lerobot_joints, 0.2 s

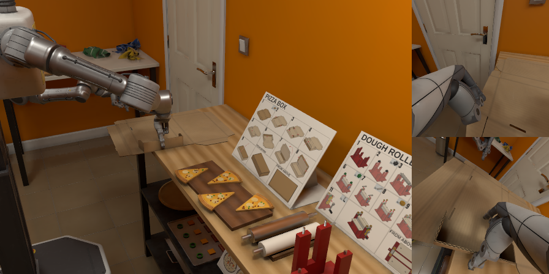R joints 58 47 -89 106 61 -40 3, 554 -104 23, -3 -17 -98, 26 95 -17, 72, tips 9 -5 134, 16 119 132, 6 47 80, -11 43 71. L joints -10 30 -33 125 -15 -62 95, 488 218 65, 36 -44 -82, -80 -60 -3, 0, tips 23 -48 86, 19 -51 134, 7 -47 80, -11 -43 71. Torso joints 892. Base. Camera 82 -1601 810, 38 81 -44, 91 -42 0
{"right_j1.pos": 58.3, "right_j2.pos": 46.7, "right_j3.pos": -88.8, "right_j4.pos": 105.5, "right_j5.pos": 61.3, "right_j6.pos": -40.0, "right_j7.pos": 2.5, "right_grip.pos": 69, "right_thumb_x.pos": 9.5, "right_thumb_y.pos": -5.2, "right_thumb_z.pos": 133.9, "right_index_x.pos": 15.6, "right_index_y.pos": 118.7, "right_index_z.pos": 131.6, "right_middle_x.pos": 6.4, "right_middle_y.pos": 47.1, "right_middle_z.pos": 80.1, "right_ring_x.pos": -10.7, "right_ring_y.pos": 43.3, "right_ring_z.pos": 71.5, "left_j1.pos": -9.5, "left_j2.pos": 30.0, "left_j3.pos": -33.1, "left_j4.pos": 124.9, "left_j5.pos": -15.4, "left_j6.pos": -61.8, "left_j7.pos": 94.8, "left_grip.pos": 0, "left_thumb_x.pos": 22.6, "left_thumb_y.pos": -48.1, "left_thumb_z.pos": 86.5, "left_index_x.pos": 18.7, "left_index_y.pos": -50.9, "left_index_z.pos": 134.2, "left_middle_x.pos": 6.6, "left_middle_y.pos": -47.3, "left_middle_z.pos": 80.2, "left_ring_x.pos": -10.7, "left_ring_y.pos": -43.5, "left_ring_z.pos": 71.4, "t1.pos": 892.2, "forward.pos": 0.0, "left.pos": 0.0, "turn_left.pos": 0.0}

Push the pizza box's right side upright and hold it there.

{"right_j1.pos": 58.5, "right_j2.pos": 45.8, "right_j3.pos": -89.3, "right_j4.pos": 104.6, "right_j5.pos": 61.3, "right_j6.pos": -41.2, "right_j7.pos": 3.0, "right_grip.pos": 69, "right_thumb_x.pos": 9.4, "right_thumb_y.pos": -5.5, "right_thumb_z.pos": 133.0, "right_index_x.pos": 16.6, "right_index_y.pos": 118.6, "right_index_z.pos": 131.6, "right_middle_x.pos": 7.1, "right_middle_y.pos": 46.8, "right_middle_z.pos": 80.4, "right_ring_x.pos": -10.7, "right_ring_y.pos": 43.3, "right_ring_z.pos": 71.4, "left_j1.pos": -12.4, "left_j2.pos": 29.4, "left_j3.pos": -30.1, "left_j4.pos": 119.8, "left_j5.pos": -15.7, "left_j6.pos": -56.1, "left_j7.pos": 97.3, "left_grip.pos": 0, "left_thumb_x.pos": 22.6, "left_thumb_y.pos": -48.1, "left_thumb_z.pos": 87.3, "left_index_x.pos": 18.1, "left_index_y.pos": -52.5, "left_index_z.pos": 134.9, "left_middle_x.pos": 6.6, "left_middle_y.pos": -47.3, "left_middle_z.pos": 80.1, "left_ring_x.pos": -10.8, "left_ring_y.pos": -43.5, "left_ring_z.pos": 71.3, "t1.pos": 891.6, "forward.pos": -0.1, "left.pos": 0.0, "turn_left.pos": 0.0}
